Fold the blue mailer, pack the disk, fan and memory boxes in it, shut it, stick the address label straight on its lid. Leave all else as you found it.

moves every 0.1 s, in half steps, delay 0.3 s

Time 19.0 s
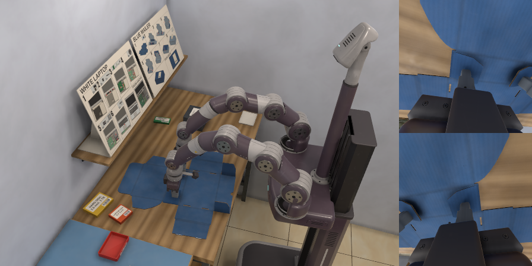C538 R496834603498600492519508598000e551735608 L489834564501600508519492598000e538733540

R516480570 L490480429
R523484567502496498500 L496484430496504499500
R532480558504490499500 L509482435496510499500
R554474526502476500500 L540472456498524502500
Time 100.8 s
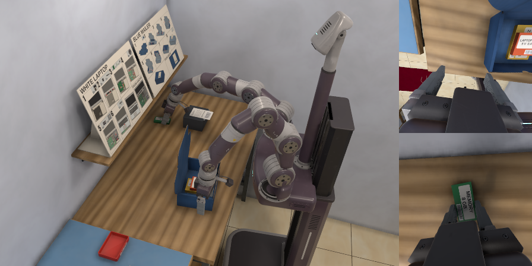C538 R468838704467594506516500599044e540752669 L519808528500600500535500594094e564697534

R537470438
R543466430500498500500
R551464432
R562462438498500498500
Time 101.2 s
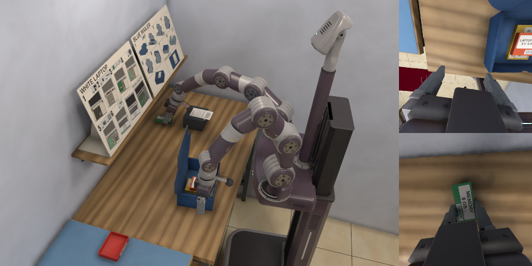C538 R471833700464593506516500599044e543742667 L519808528500600500535500594094e564697534

R575458442497500495500
R583454444497500493500
R590452441497500491500
R594454437498500489500
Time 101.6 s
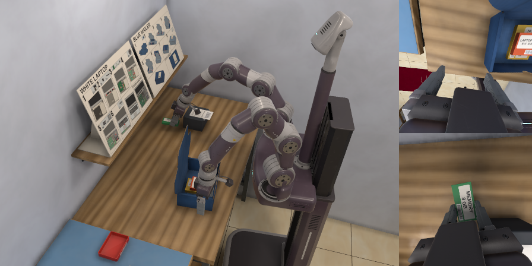C538 R482826685463593507516499599044e550726658 L519808528500600500535500594094e564697534

R595462433498500487500
R592472425497500485500
R592480417495502483500
R593484413495502481500
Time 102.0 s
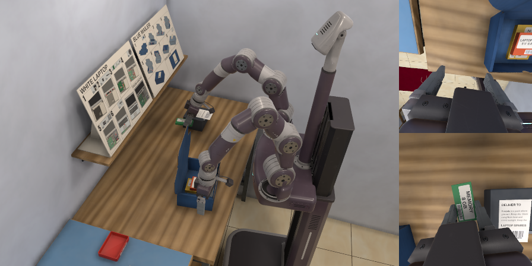C538 R501816672468594506517500599044e563710650 L519808528500600500535500594094e564697534

R585486411497502483500
R573488407497502485500
R552492402
R527494393
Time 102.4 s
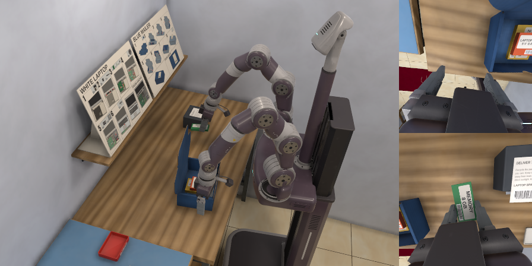C538 R521811655478597504518500598044e576701640 L519808528500600500535500594094e564697534

R502498387498500500500
R483500379499500504500
R474502380501500508500
R470504383498500510500
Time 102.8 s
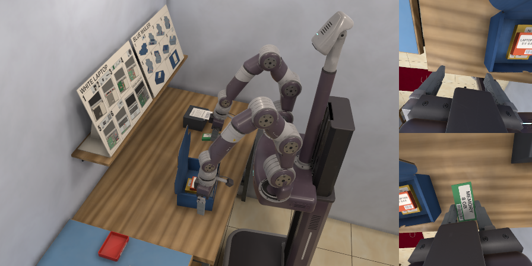C538 R532809633484599504519499598044e583697630 L520808528500600500535500594094e564697534

R469506389498500512500
R470508395500498514500
R469508401501498516500
R471508412502500514500
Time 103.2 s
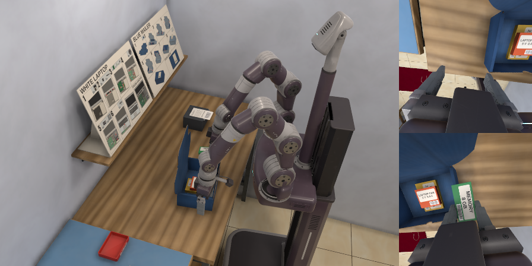C538 R527810607479598505519499598044e580700620 L519808528500600500535500594094e564697534

R477506435500500512500
R487502461
R493500483499500504500
hold
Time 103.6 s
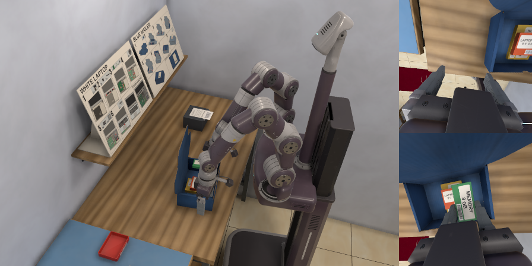C538 R521812586470595507519499598044e576706609 L519808528500600500535500594094e564697534

R502498500
hold
hold
R498518489500498500500
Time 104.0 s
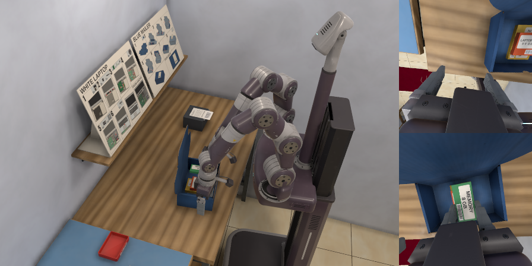C538 R519813581467594507519500598044e575708606 L519808528500600500535500594094e564697534

R496536479500496500500
R495546483
R497550493
R502546500
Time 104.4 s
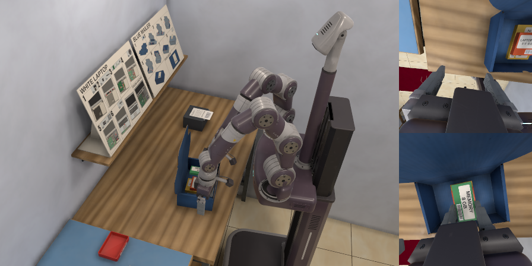C538 R518815579467594507518500598044e574709605 L520808528500600500535500594094e564697534

R504534503
R502524502
R502518500
R502508500
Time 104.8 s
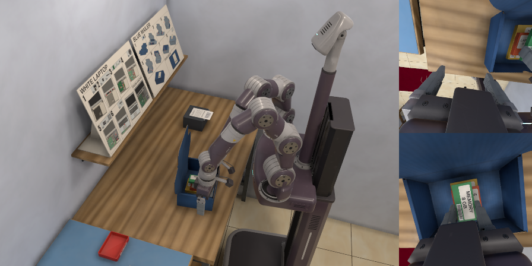C538 R518826577467594506518500598044e570716600 L519808528500600500535500594094e564697534

hold
hold
hold
hold
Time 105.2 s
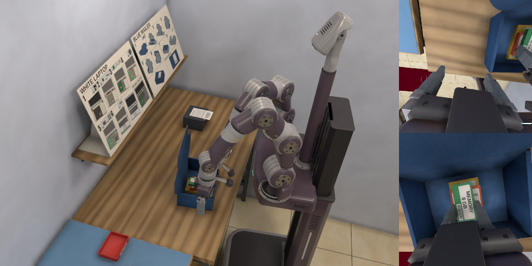C538 R518829577466594506517500598044e569719599 L519808528500600500535500594094e564697534

R502498502
hold
hold
R502498502500500500524
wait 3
R502496502
R502478502
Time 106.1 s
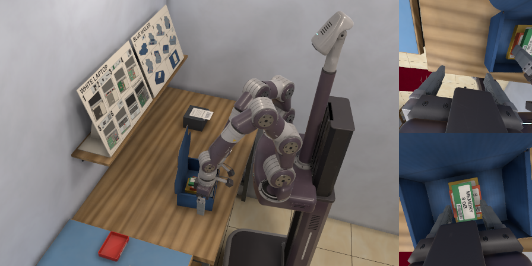C538 R518829578467594506518500598068e569719599 L519808528500600500535500594094e564697534

R502464500
R502472500
hold
hold
hold
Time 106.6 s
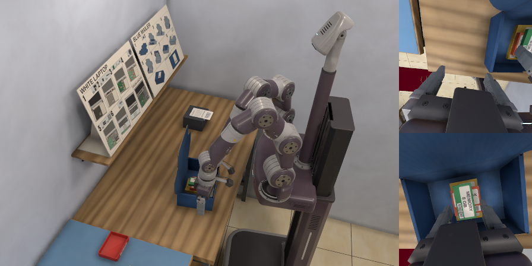C538 R518825578467594506517500598068e570716600 L519808528500600500535500594094e564697534

hold
hold
R502490500e500490500 L502490502e500492500
R502476500e500476500 L502476502e500478500
R502462502e500464500 L502462500e500464500
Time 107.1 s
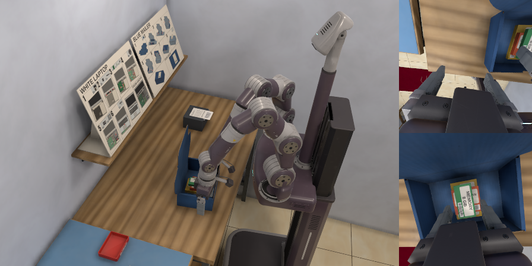C538 R518824578467594506517500598068e570715601 L519808528500600500535500594094e564697534

R502452502e502454502 L502450500e504456501
R502446502e504450503 L502446502e506454501
R502448500e502452500 L502450502e504454501
R502454500e500454500 L504454503e500456500
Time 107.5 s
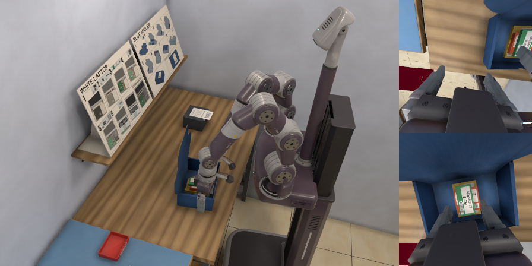C538 R518818578467594506517500598068e571710601 L519802528500600500535500594094e564693534

R502458502e500456500 L504456501e500456500
R502456502e500456500 L502454500e500456500
R502456500e500456500 L502454502e498456500
R502458500e500458500 L502458502e496456499
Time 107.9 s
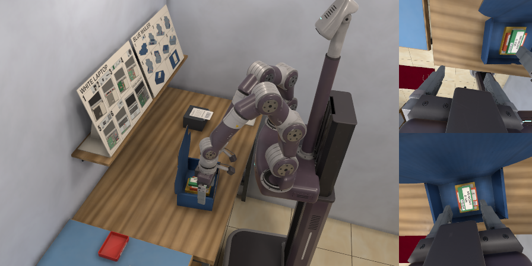C538 R518807578467594506518500598068e571700601 L519791528500600500535500594094e565683534

R502464502e496460497 L502464502e492460499
R502478502e496474497 L502478500e492472499
Re498490500
hold
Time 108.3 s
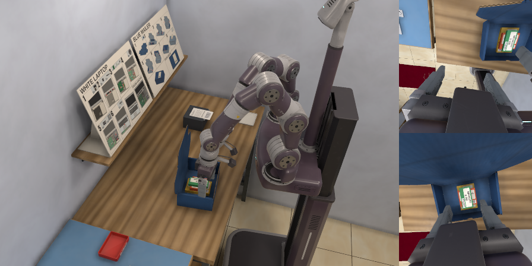C538 R518798578467594506517500598068e571690601 L519782528500600500535500594094e565673534

L502496502
hold
hold
R509506518502476488462 L484532520511492504496
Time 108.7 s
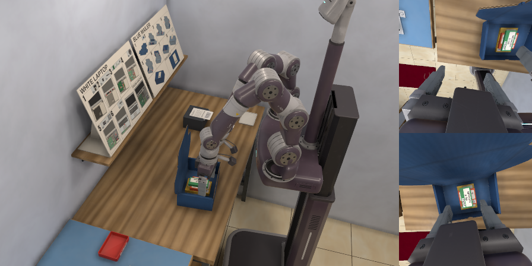C538 R517796578467594506518500598068e570687601 L519781528500600500535500594094e563669533

R516516533504452476500 L465568537523484508500
R516520537503446472500 L457582539527482509496
R515520539503446472500 L455580539527482511500
R519520540505444472500 L456580541527480511496
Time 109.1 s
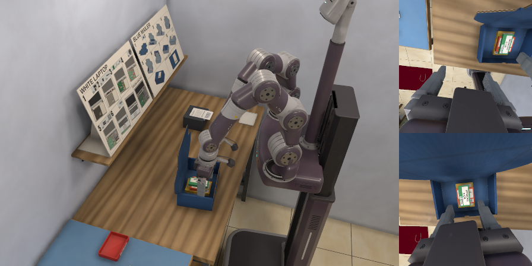C538 R519797580472596504505498600042e569686601 L517786531498600507531494595090e561671533

R521518540504444476500 L461570536525482510500
R522518538501440484500 L478544522517488509496
R518516536497440493500
R518516536494440501500 L502498502502500502496
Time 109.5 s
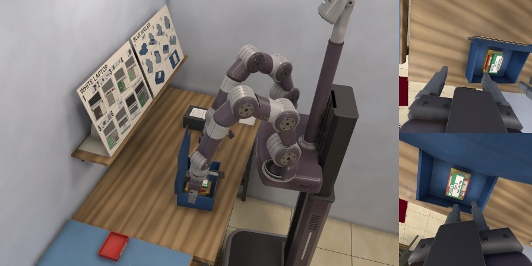C538 R522802589492600499464498593030e560685605 L507804540490596525519477595082e546684530

R516516535491438506500
R514518533490438508500 L502498502500500500496
R515518531490438508500
R516516533490438508500 L502498500500500500496
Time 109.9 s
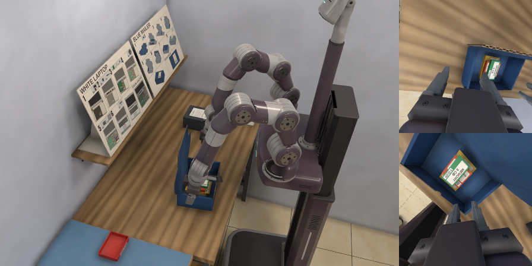C538 R526806596497600494426502567030e557687610 L505808541487595530517472595074e543691529

R517514531491442506500
R513510519493462505500 L502498502500500502496
L502498502
L502498500500500500496
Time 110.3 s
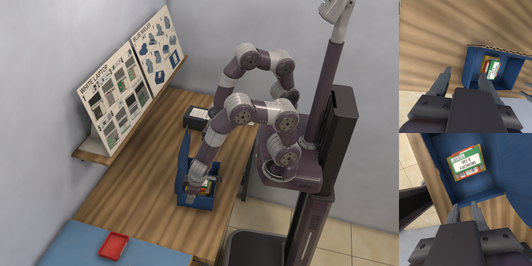C538 R529810603496599485404501528030e558690618 L505808541487595530517472595066e543691529

hold
L502498500500500500496
hold
L502498500500500500496
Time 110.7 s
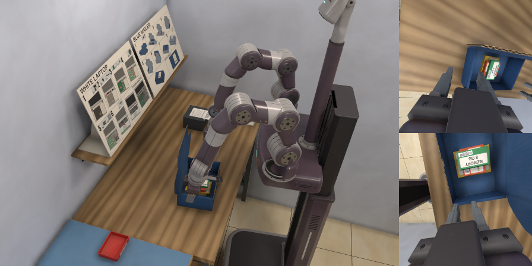C538 R529811605496598482401500517030e560692621 L505808541487594530517472595058e543691529

L502498500 B498502500
L502498500500500500496 B492511500
B483523499
R505496493 L505498493500500502496 B475533499
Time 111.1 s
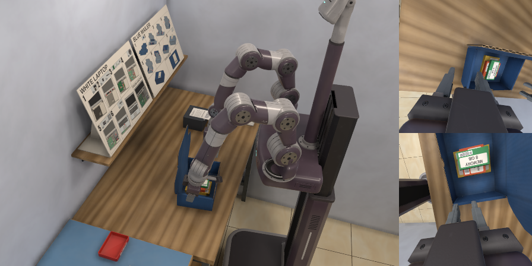C538 R530811605496598482401500517030e560692621 L505808541487594530517472595050e543691529

B471538499
L505498493502500500496 B472536499
B478528499
L496500510498500500496 B488516499
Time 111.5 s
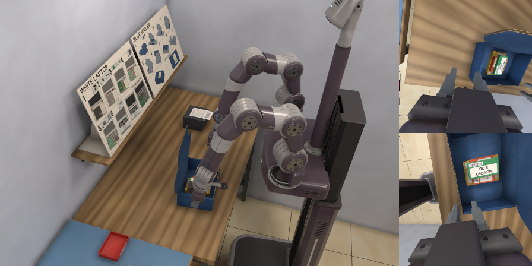C538 R536811593496598482402500517030e565691611 L511808530486595529517473595042e549691519

L496498513
L494498511498500500496
hold
hold
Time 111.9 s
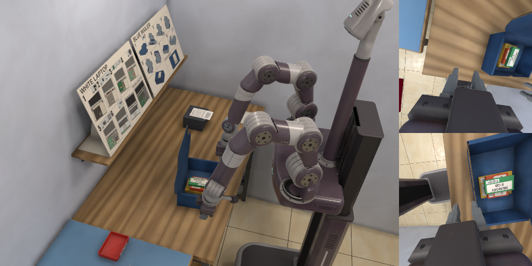C538 R543811580496598483402499518030e572692597 L518807517486594530518473595034e555691505

hold
hold
hold
hold
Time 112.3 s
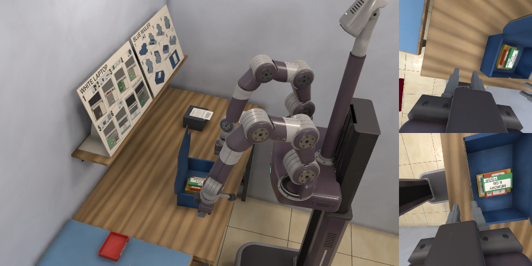C538 R541811582496598482402500518030e572692598 L516807518487595529517473595030e555691506

R479516513500500500492 L472498511504500499500
R462534520 L442498516506500499500
R469546515 L432500518509500497500
R487550506500502500500 L432500518509500497500
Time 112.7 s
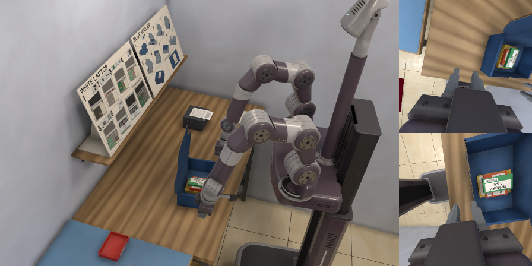C538 R541812582496598482402500518030e572692597 L516807518487594530517472595030e555691505

R500552502 L434498519508500499500
R504554501 L434496519510500500500
R504558501 L434496519510500500500
R502556500 L432498518508500499500
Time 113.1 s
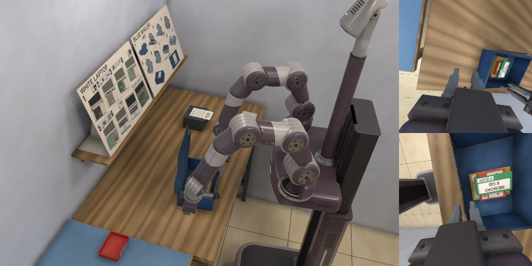C538 R535823584497598482402500518022e565701599 L500808523489593535517467593030e546695506

R502532500 L434498519508500499500
L439498522508500499500
L458498531508500501500
L479502541506500501500
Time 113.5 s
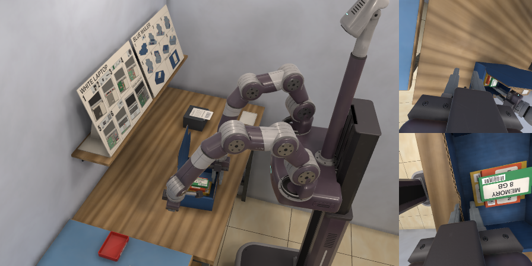C538 R536835584497598483402500518022e562712598 L485808527491591542516460590030e538703506

L502504549
L516504558502500500500
L524506561502500500500
L523506555
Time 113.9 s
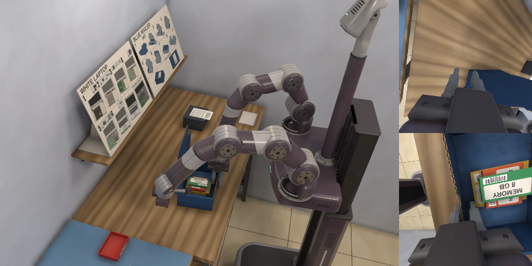C538 R536835584497598483402500518022e562713598 L478809534492589546516456588030e533709509

L514502533
L508500512502500500500
hold
hold
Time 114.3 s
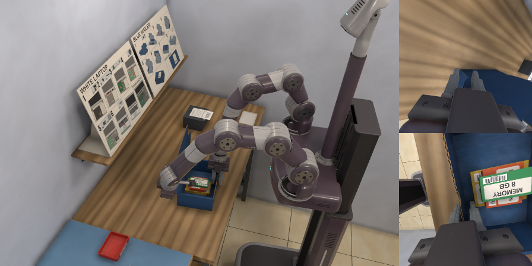C538 R536835584497598482402500518022e562713598 L482810546492588546516455588030e534709516

hold
R502500502
L502496502
hold
hold
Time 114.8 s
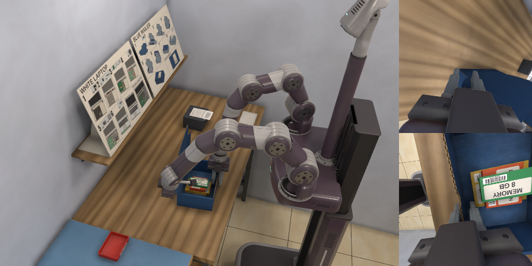C538 R536835584497598483402500518022e562713598 L482810547492588547516454588030e534709516

hold
R502498500500500500478
hold
hold
hold
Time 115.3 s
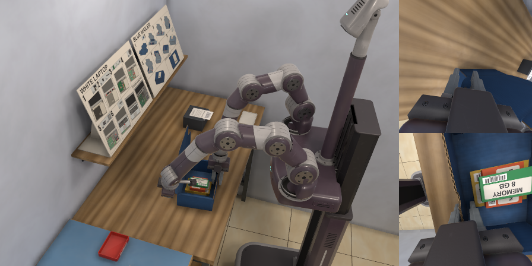C538 R536835584497598482402500518022e562714598 L482810547492588547516454588030e534708516

L511498494500500498500
L525498482499502496500
R502502500 L536498478499504496500
R502510500 L542498481499502496500
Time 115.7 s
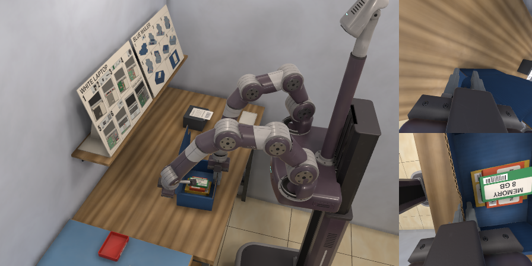C538 R535835584497598483402500518007e562714598 L482810547492588547516454588030e534708516

R504514501 L544498490
L543500499500500502500
L541500511503498505500
L541500521505498505500
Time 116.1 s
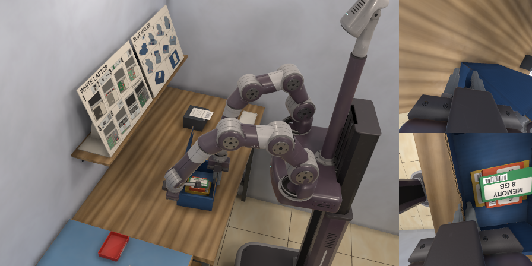C538 R535835584497598482402500518007e562714598 L489810543495588547516455588030e536706514

R502514500 L537498531505496509500
L530498538502494511500
L521498540503492515500
L515498543504490523500
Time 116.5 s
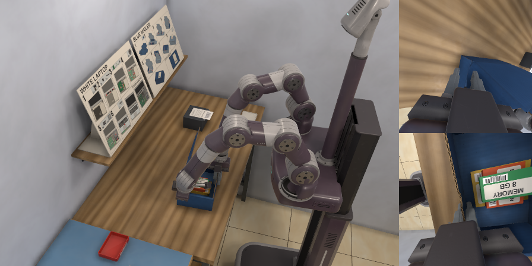C538 R536835584496598483402499518007e562714598 L497810544491587548516453587030e541702515

L505500543504488525500
L496498544500492520500
L485498540498496514500
L480498535497498508500
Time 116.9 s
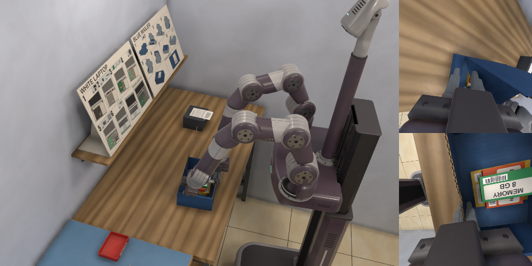C538 R535835585496598483402499519007e562714598 L501810552476584549515454587029e550702519

L477498526496500501500
L476496520496502499500
L495498503500502498500
L525498476505502495500
